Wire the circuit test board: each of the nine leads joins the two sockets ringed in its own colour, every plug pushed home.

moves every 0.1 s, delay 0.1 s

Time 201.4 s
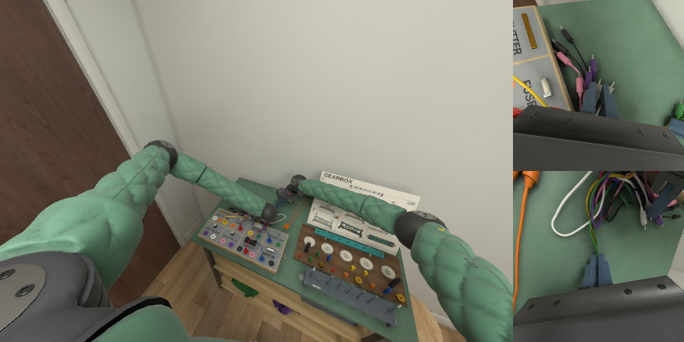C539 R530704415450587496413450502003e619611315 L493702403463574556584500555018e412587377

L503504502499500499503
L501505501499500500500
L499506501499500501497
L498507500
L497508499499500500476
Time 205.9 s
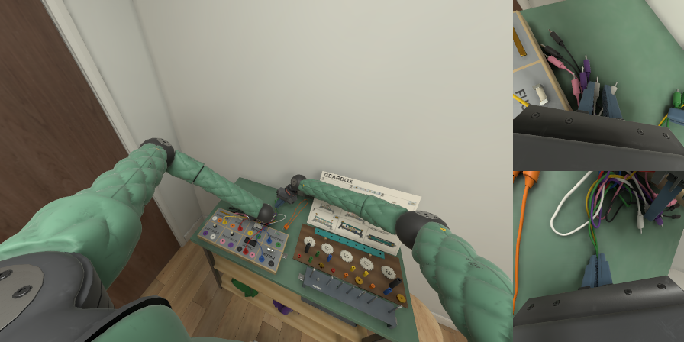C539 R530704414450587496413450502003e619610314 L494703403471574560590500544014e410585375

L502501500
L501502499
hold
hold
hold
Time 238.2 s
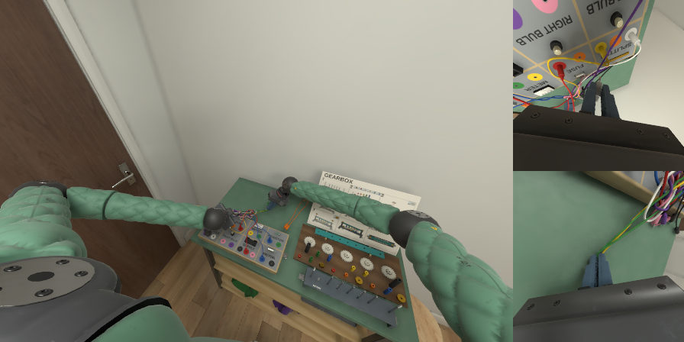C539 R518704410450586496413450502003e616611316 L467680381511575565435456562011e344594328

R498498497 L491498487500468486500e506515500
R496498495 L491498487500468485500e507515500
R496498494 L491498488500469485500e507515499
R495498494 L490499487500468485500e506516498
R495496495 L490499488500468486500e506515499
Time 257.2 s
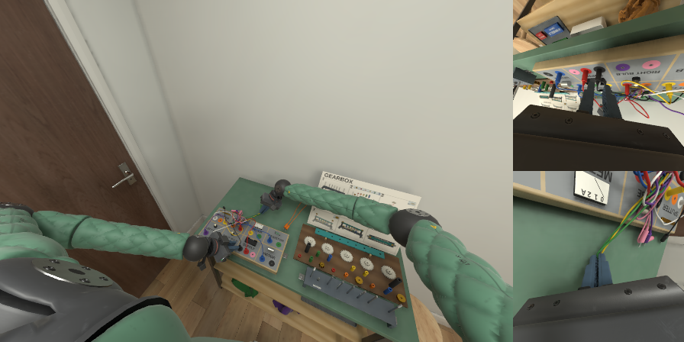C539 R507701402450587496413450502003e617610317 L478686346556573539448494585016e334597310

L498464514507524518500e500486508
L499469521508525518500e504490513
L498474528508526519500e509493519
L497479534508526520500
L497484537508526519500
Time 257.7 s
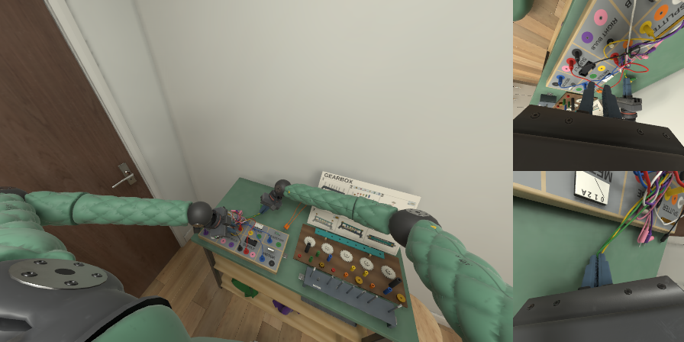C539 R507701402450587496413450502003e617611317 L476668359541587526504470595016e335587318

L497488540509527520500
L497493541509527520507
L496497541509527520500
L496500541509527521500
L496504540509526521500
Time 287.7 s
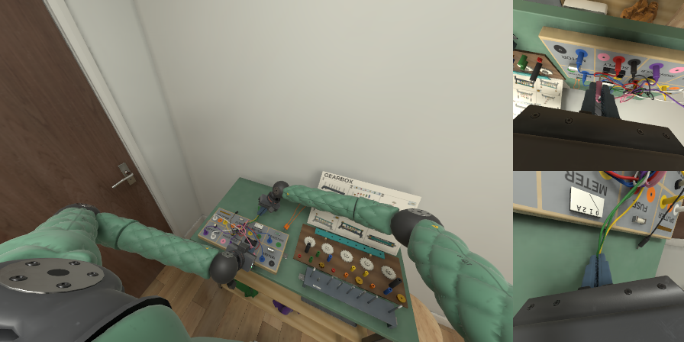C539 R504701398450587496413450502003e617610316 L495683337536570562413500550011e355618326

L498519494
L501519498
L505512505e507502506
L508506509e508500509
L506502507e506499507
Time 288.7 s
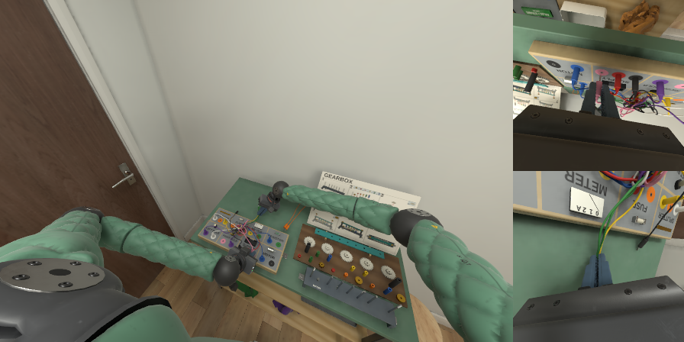C539 R504701399450587496413450502003e617610317 L497691340536570562414500551011e357621326

hold
L500499500
L499500500
L500501500
L500502499
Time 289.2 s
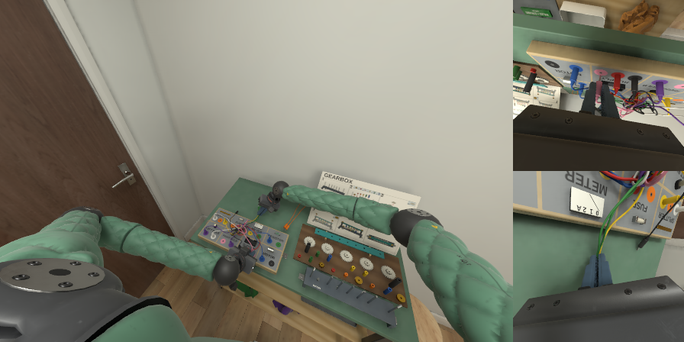C539 R504701399450587496413450502003e617610317 L496692340536570561414500551011e357621326

L500504498
L501506498
L501507498
L500509499
L500512499
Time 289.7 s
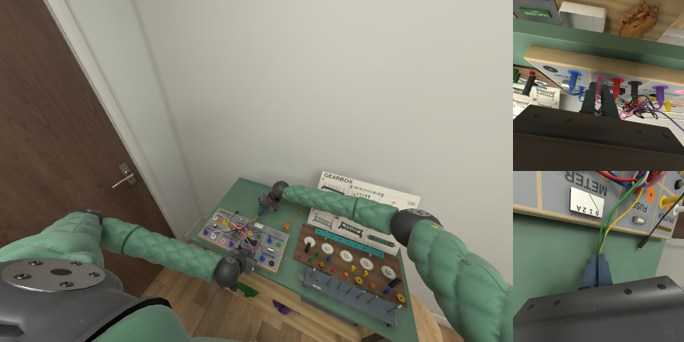C539 R504701399450587496413450502003e617610317 L496695340536570562414499551011e358622326

L500511499
L500511499
L500507499
hold
hold
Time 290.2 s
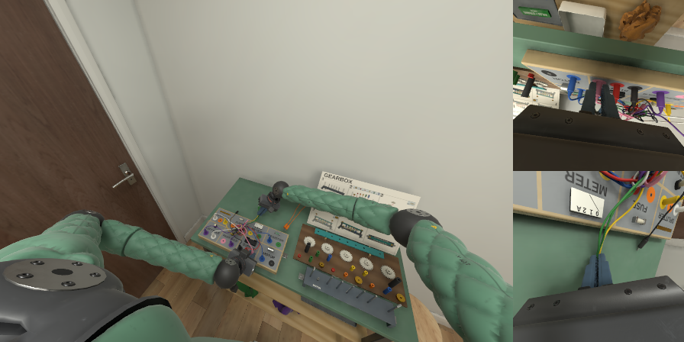C539 R504701399450587496413450502003e617610317 L496697341537569563414500551011e358623325

R500498499500500500511 L500506499
L500503499
L501500498498500501510
L501500498499500501505
hold
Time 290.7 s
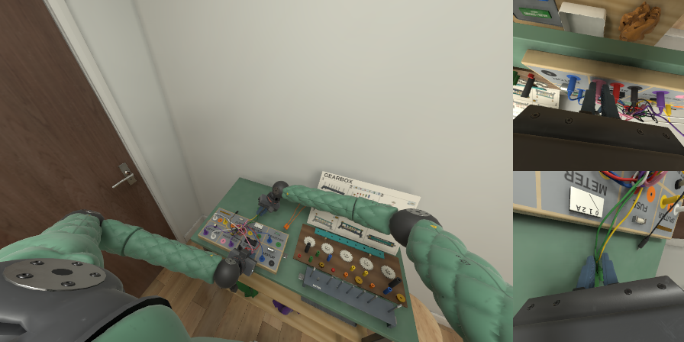C539 R504701399450587496413450502014e616610317 L496697341536570562414500551014e358623325

hold
hold
R501498498
R502496498 L500497498
R507487499 L497488494499501501500e496490505
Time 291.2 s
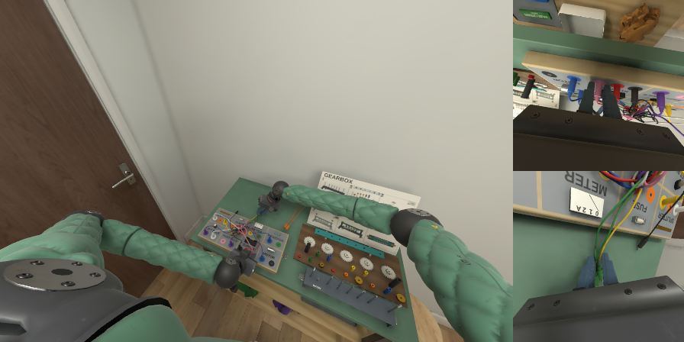C539 R504701399450587496413450502014e617610317 L496697340536570562414500551016e358623325

R513474499 L494479490498504501500e491482505
R520462497 L495475491495511504500e487471509
R524455494500501500500 L496473495492517506500e486460514
R528453491499504497500 L496472501491520508500
R528455487498507494500 L496474505491521508500
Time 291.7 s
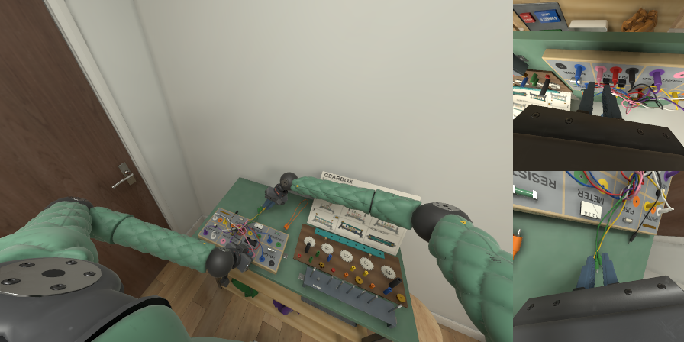C539 R514683398451587497413451503014e627601315 L494685337541578548425499566016e353611328

R530456484498508492500 L495476511492521509500
R532459481498508492500 L494479516493521510500
R534461478498508492500 L493483519494521510500
R536464475498509492500e525466488 L491486521494520510500
R537466473498509492500e525465486 L490489522495520511500
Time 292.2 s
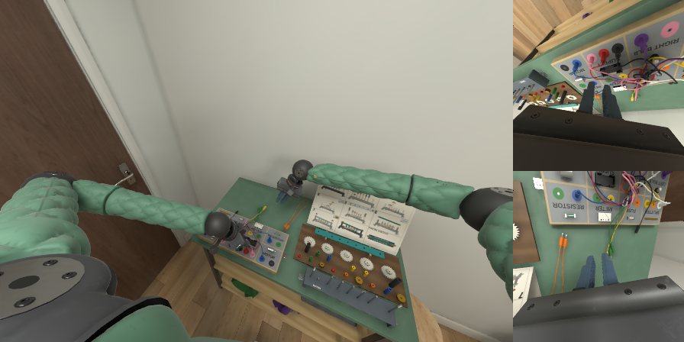C539 R533659387465594501408466520014e648577308 L489674347538591517460500592016e348587336

R537469473498508492500 L490492522496520512500
R539472471498508492500 L490493522497521512500
R540473469498509492500 L489494523498521512500e514487518
R540476468498509492500 L489496523499521512500
R541477467497509492500 L489497524500521513500
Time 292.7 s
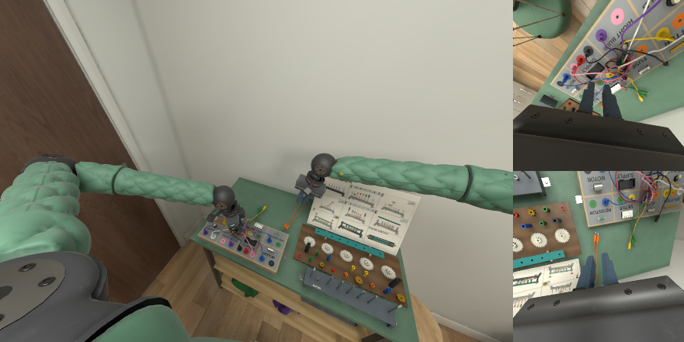C539 R551646373478598503409479535014e660564298 L483671359523597502493500600016e351580342

R542480466497509492500 L488499523501520513500
R542484466498509492500e521482473 L489500523502520512500
R543486464498509492500 L489502523503521512500
R542488464498508492500 L490506521504520511500
R535492469498507493500 L493516514503512507500
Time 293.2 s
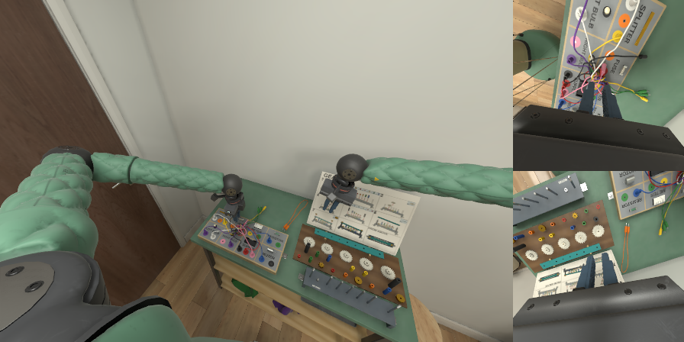C539 R574637355493600502414493550014e673553280 L477673372500600500532500595016e358577350

R527494477498506494500e509492484 L496522507502504503500
R515498487 L499516502
hold
R500499499
L500498498500500500500
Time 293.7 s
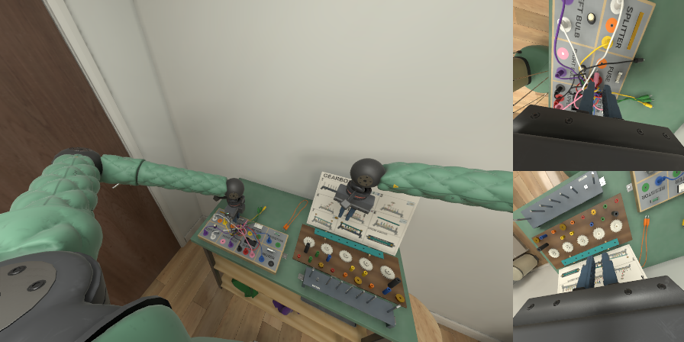C539 R583636348500600501417500556014e679550271 L475681376496600502539500592016e361580352

L500498498
hold
hold
L499505502500500499500
L497513506
L497518507499501499500
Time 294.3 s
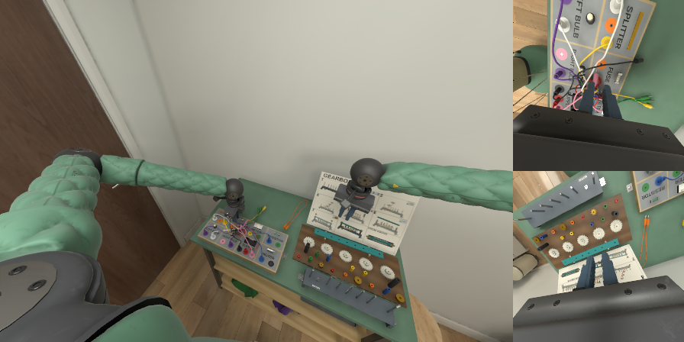C539 R583636348500600501417500556014e679550271 L474682376497600502539500592016e361580352

L498519506499501498500
L499518502499501498500
L500514499
L500507496500500499500
L498502493
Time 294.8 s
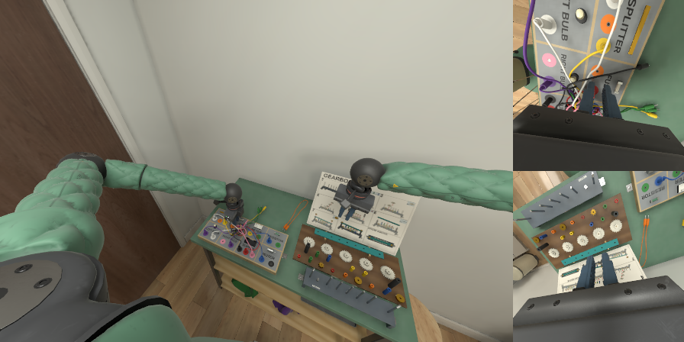C539 R583636348500600500417500556014e679550270 L474692378499600500541500591016e362584351

L497500492
L498501492
L501503494
L504504496
L506503496
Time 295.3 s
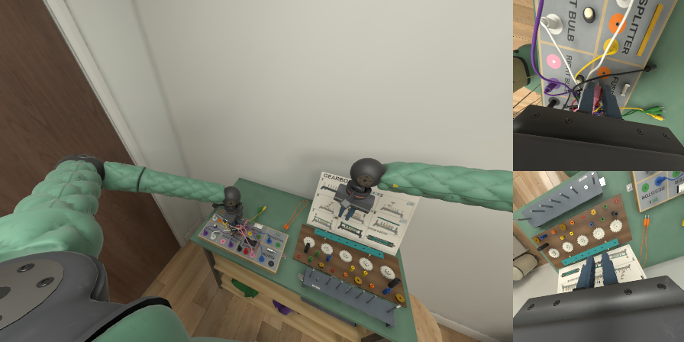C539 R583636348500600501417500556014e679550271 L473694376500600500541500591016e361585350

L507500496e510501509
L506499497e509501508
L503498498
hold
L500499498500500500484
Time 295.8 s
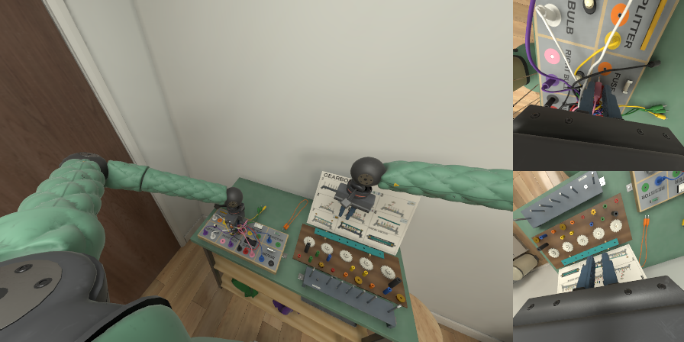C539 R583635348500600501417500556014e679549270 L475694375500600500540500591016e363585352

L501499498
hold
L501498499
hold
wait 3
L501485499
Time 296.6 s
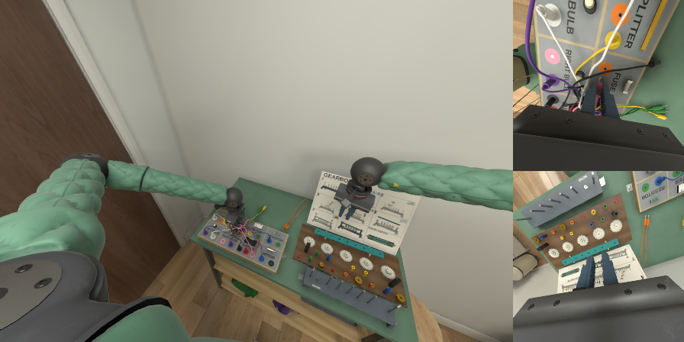C539 R583635348500600501417500556014e679549271 L475694375500600500541500591011e363585352

L500472499
L499468499501496497500
L499471498501491495500
L497477496501487493500
L497483495502485491500
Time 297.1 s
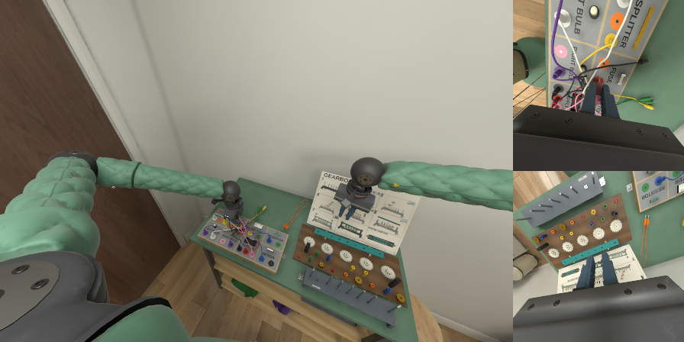C539 R583635348500600501417500556014e679549270 L475683375504600501535498594011e357580349

L496486495502484490500
L494487494502483490500
L493489492502483490500
L493492490502484490500
L493493489502484490500
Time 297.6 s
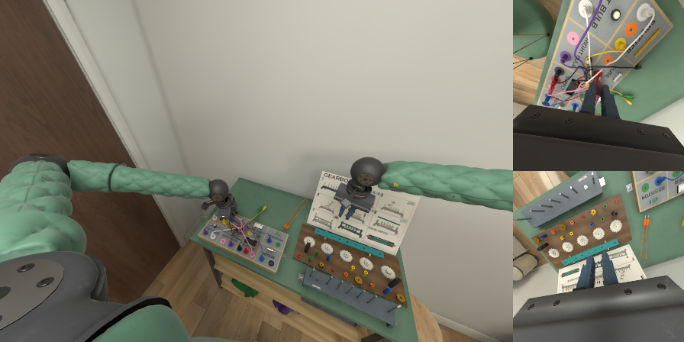C539 R583635348500600501417500556014e679549271 L472676372520598508503491600011e346577338

L491495489502483490500
L491497488502484490500
L491498488502484490500
L491499489502484490500
L491501489502484490500
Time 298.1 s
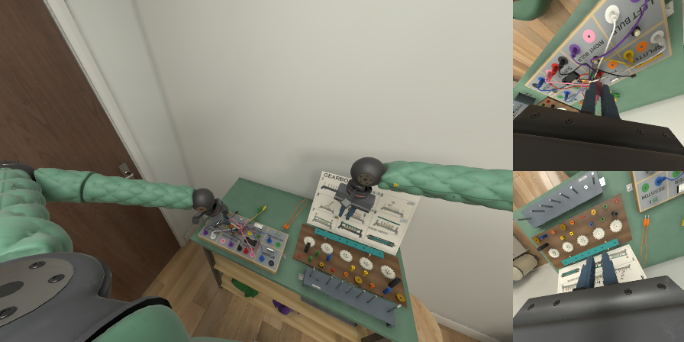C539 R584635348500600501417500556014e679549271 L467674367533592520471490595011e336574326

L492503488502483490500
L493504488502483490500
L493505489502483490500
L493507490502484491500
L493512490501486492500
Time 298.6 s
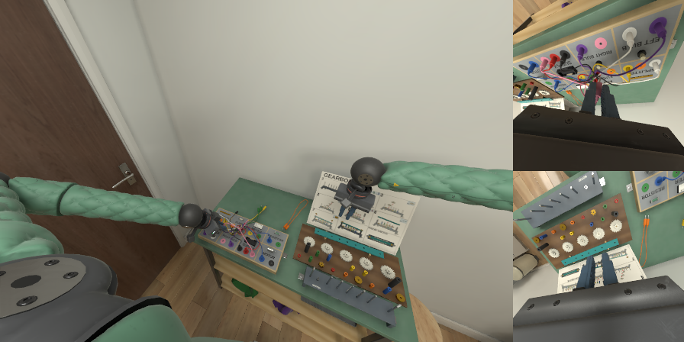C539 R584635348500600501417500556014e679549271 L463676361541584536441495581011e330573317

L493518490501489493500
L495524492501493496500e506512506
L498526495
L499520498
L500512498
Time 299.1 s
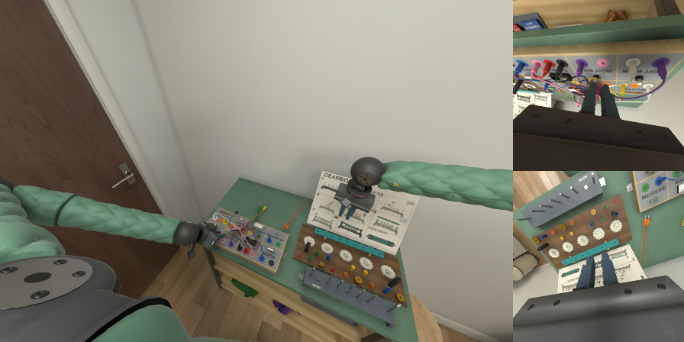C539 R584635348500600501417500556014e679549271 L460688358543579544428500570011e331578317

L500505498500500500500
L500502498
L500500498
hold
L501499499
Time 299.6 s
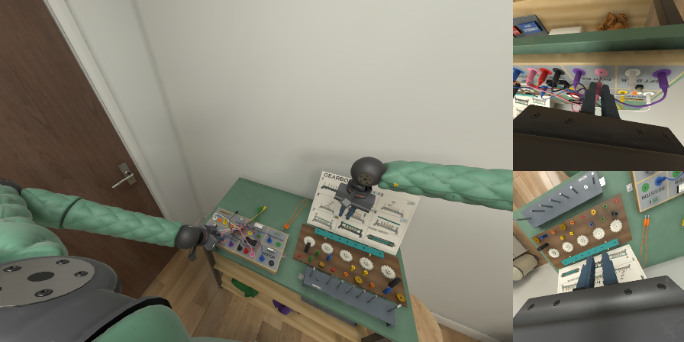C539 R584635348500600501417500556014e679549271 L460691358543579544428500570011e331579317

hold
hold
hold
L500502499
L500506499
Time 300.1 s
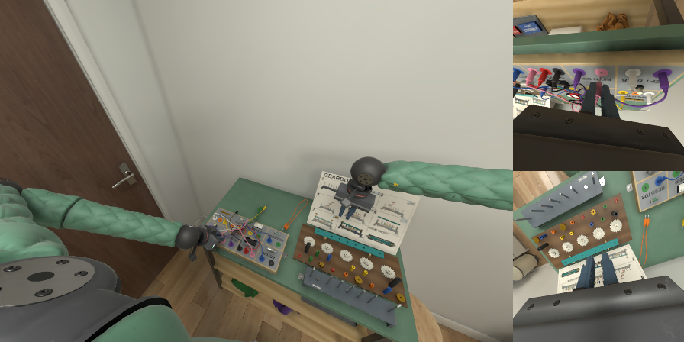C539 R584635348500600500417500556014e679549271 L460691358543579544428500570011e331580317

L500507499
L500506499
L500508499
L501509499
L500511499
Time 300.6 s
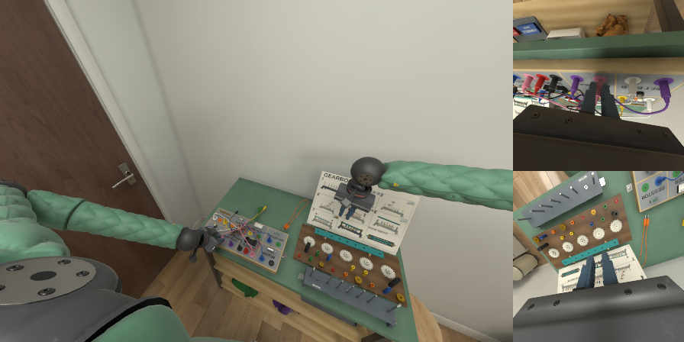C539 R584635348500600501417500556014e679549271 L460696358543579544428500570011e332582318

L500511499
L500511499
hold
hold
hold
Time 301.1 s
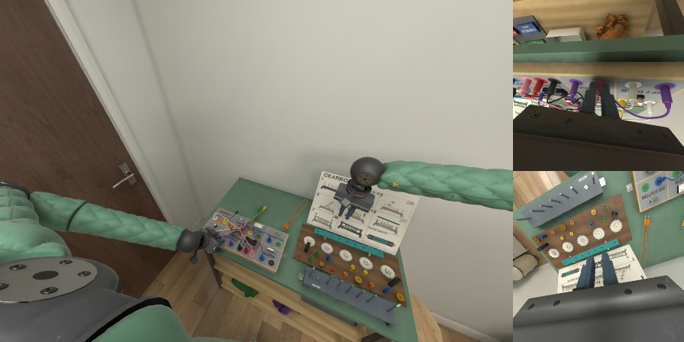C539 R584635349500600501417500556014e679550272 L460697358543578545428500570011e333583319

L500503498
L500500497499500501510
L500499497499500501505
hold
hold
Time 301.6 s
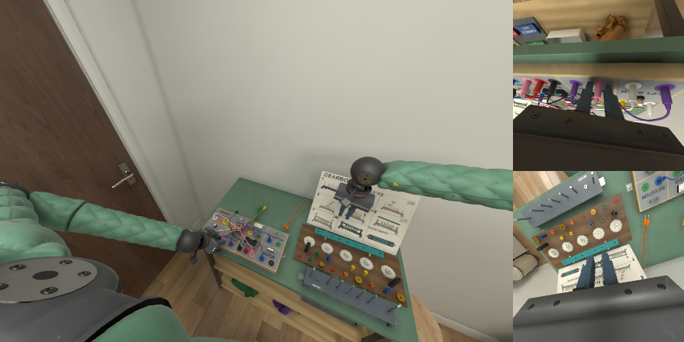C539 R584635348500600500417500556014e679549271 L460697357543579544428500570021e333583318

hold
hold
L500497499
L497487496500501500500
L494476492501503501500
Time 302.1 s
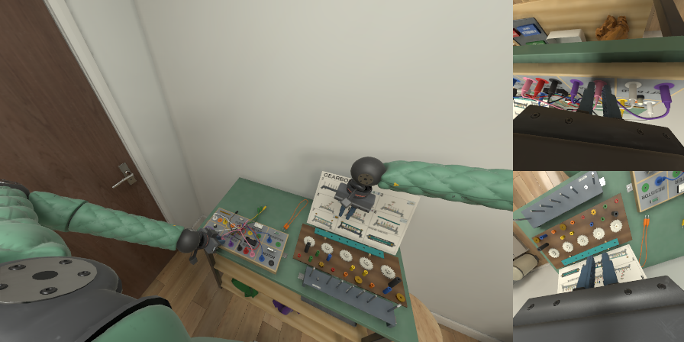C539 R584635348500600500417500556014e679549271 L459695357543579544429500570016e332581317

L494471493503514504500
L496472497505524508500
L499473502506528509500
L502476505506527508500
L504479509506526508500
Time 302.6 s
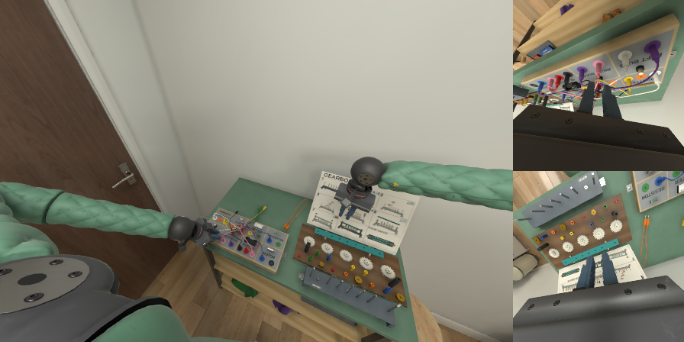C539 R584635348500600501417500556014e680549271 L457682357548581534458487590016e327571313

L506482511505526508500
L506483514505526508500
L507485517506526508500
L508486520506529508500
L510489521506530509500e515502526
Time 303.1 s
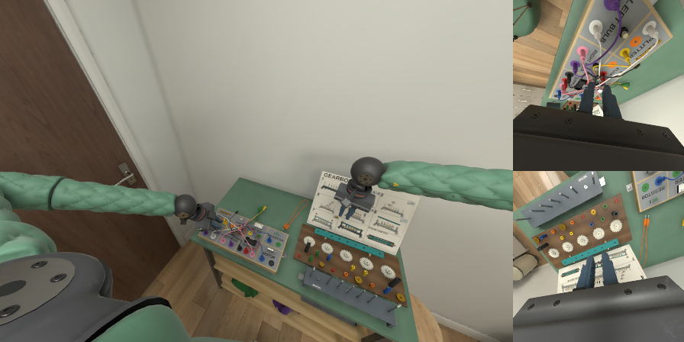C539 R584635348500600500417500556014e680549271 L460673365548586518508475596016e328567314

L510492523507531510500
L511493526507532510500
L511495525507532510500
L511496526507532510500
L510498525507531510500
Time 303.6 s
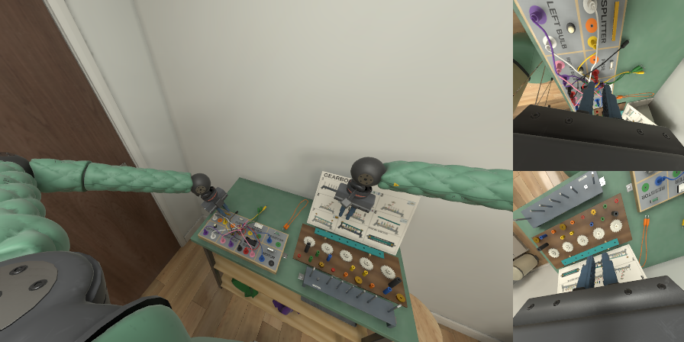C539 R584635348500600500417500556014e679549271 L465670379538593503565471571016e337569328

L511500525507532510500e531505536
L510502524507531510500e532504535
L510504524507531510500e532505533
L510507523507532510500e534507532
L510511521507532509500e534506530
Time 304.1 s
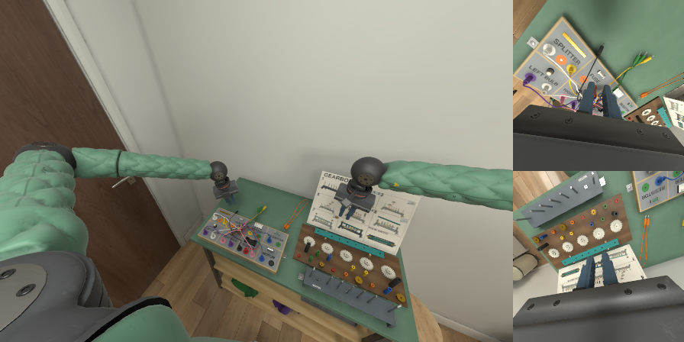C539 R584635348500600500417500556014e679549270 L470672393519598497597481518016e350571344

L509516518507532509500e534507528
L506521513507530509500e531508524
L505525508507527509500
L503528504505519506500
L501528501
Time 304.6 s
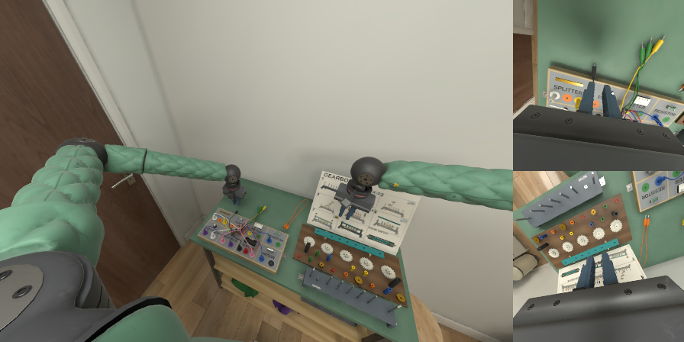C539 R583635347500600501417500556014e679549270 L474684401502600502592499462016e364574356

L500519499501501501500
hold
hold
L500498498
hold
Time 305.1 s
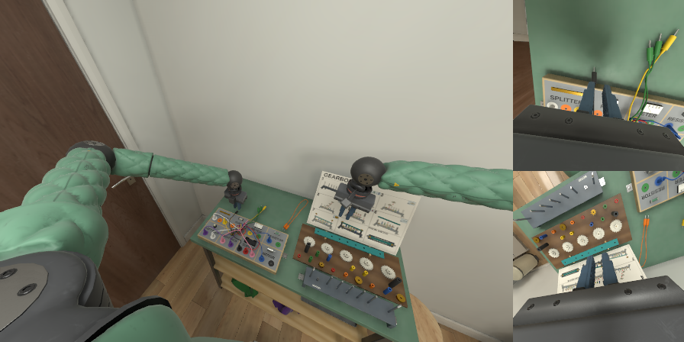C539 R583635347500600501417500556014e679549270 L474691402501600503591500459016e368578358

hold
L497505500506495497500
L494512500511490495500
L495516499513488495500
L498517500513488496500
L500516500509493497500
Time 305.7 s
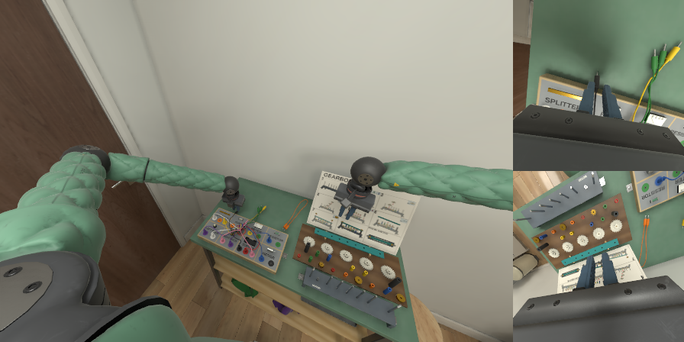C539 R583635347500600501417500556014e679549270 L472696402505598517595500470016e364580354

L501512501503498499500
L502508502
L501504500
L500501499
hold
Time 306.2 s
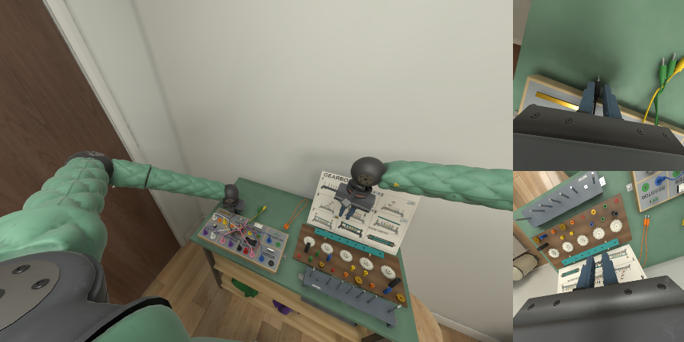C539 R583635348500600500417500556014e679549270 L472702403506597524597500476016e365585354

hold
L501498498500500500484
hold
L501498499
hold
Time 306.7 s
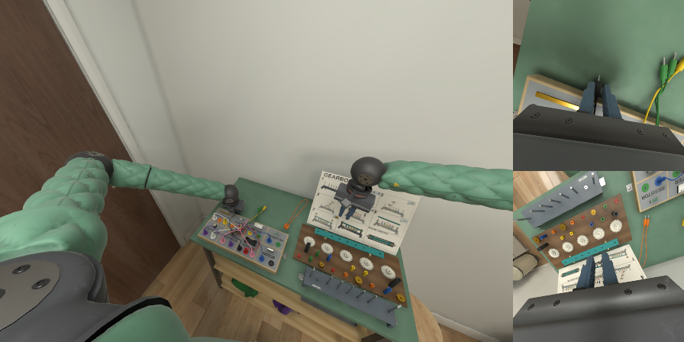C539 R583635348500600501417500556014e679549270 L472703403506597524597500476011e365585354

hold
hold
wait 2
L500484499498498501500e504493505
L500469498494496501500e503486506
L498460494488490502500e503484506
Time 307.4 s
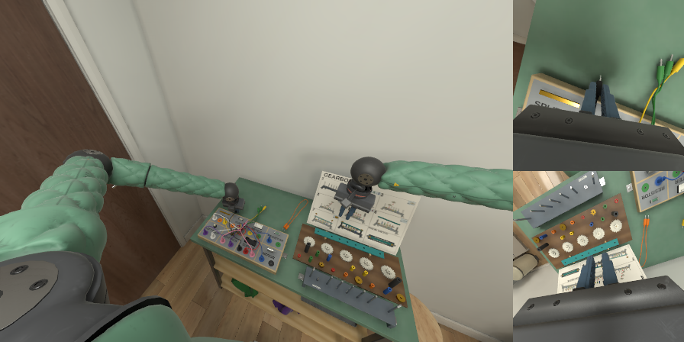C539 R583635348500600500417500556014e679549270 L472698403505597522598500478011e365583354

L496458490483483503500e503485506
L495464489481479501500e502489504
L494473487481475500500e503495503
L493480486482474498500e498497499
L493483484484474497500
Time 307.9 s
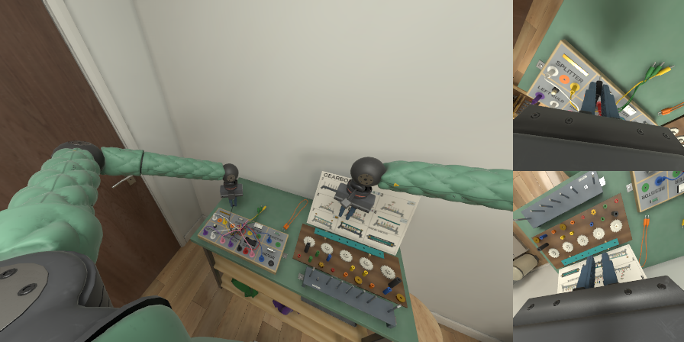C539 R583635348500600501417500556014e679549270 L469680397503599489598499520011e361575353

L493484482485472495500
L493486480486472494500
L492489478488472493500
L493491478490473492500
L494493477491472492500
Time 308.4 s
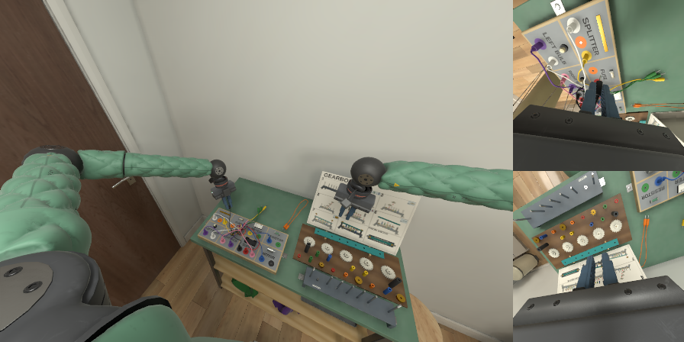C539 R583635347500600501417500556014e679549270 L465674388523594473578499563011e352574345

L495494476492471492500e478495477
L496495475494471491500
L497495473496470491500
L498496471497470492500
L500497471498471493500
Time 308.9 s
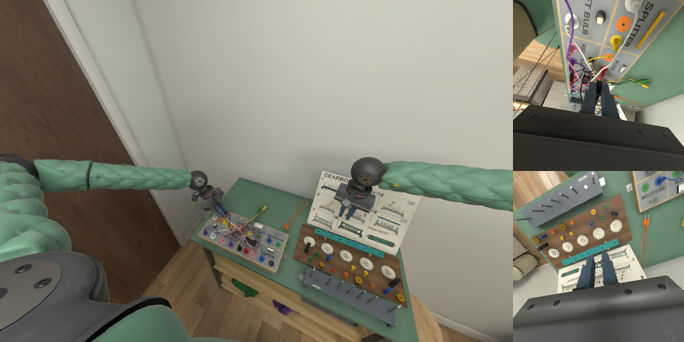C539 R584635348500600501417500556014e680549270 L463672375551585484531500595011e337571328

L503498474499474494500
L504499476500476495500
L506499478500478496500
L508499479500481497500
L509500480500482498500
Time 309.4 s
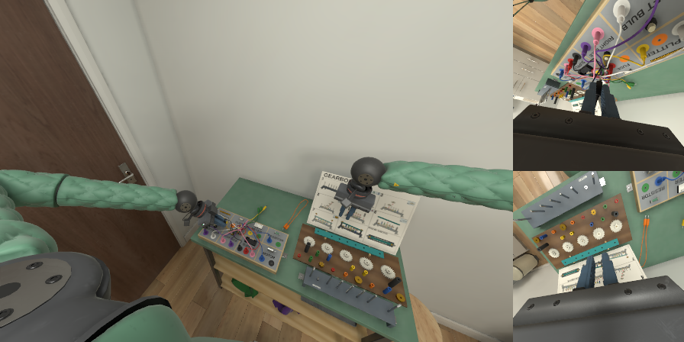C539 R584635348500600501417500556014e680549271 L465672362561579509485500599011e329567316

L510500482500483499500e500512499
L513500482500483500500
L517501480500481500500
L520501481500480500500
L525502481500480500500
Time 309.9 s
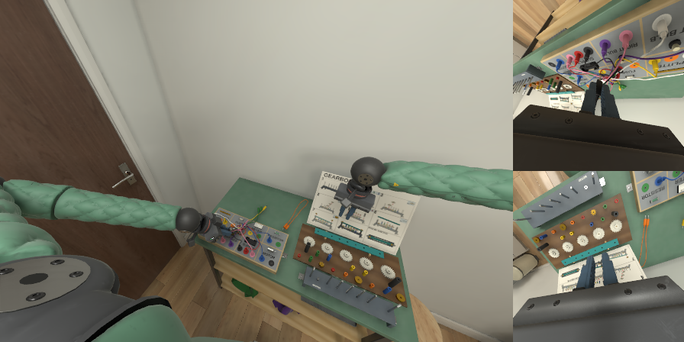C539 R584635348500600501417500556014e680549271 L472673353555578529454500589011e329573315

L534504478500480500500
L542506476501482500500
L547508476501486500500
L545508478500491500500e545558525
L538507481500494500500e541546520
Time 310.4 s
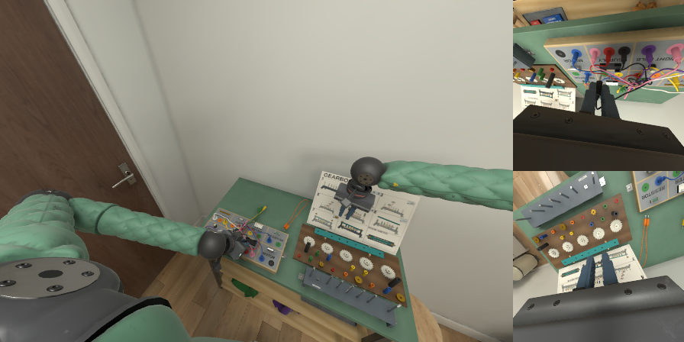C539 R584635348500600500417500556014e679549271 L492677341544578545428500570011e344600327

L527504486
L514502492
hold
hold
hold
